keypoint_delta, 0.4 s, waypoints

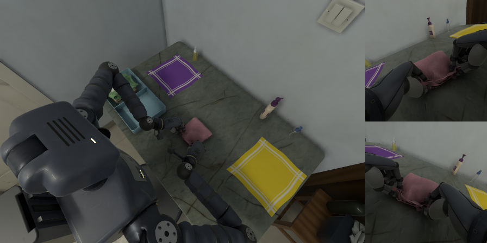R 40 858 278, -9 90 42, 70 -24 67, 0, tips 17 36 124, 21 51 126, 6 43 72, -10 40 64, -21 39 57. L -22 859 353, 39 91 -17, -80 24 -55, 0, tips 14 -39 124, 16 -54 125, 7 -44 70, -10 -40 62, -21 -39 55. Base. Camera 876, -2 90 44, 100 2 0

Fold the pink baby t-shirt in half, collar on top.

R500503501500500499500500499t501522491i500478489m500500495r500500495l501500497 L501504500498500500498500500t504480492i504519491m500500496r500499495l500499497 B500500500
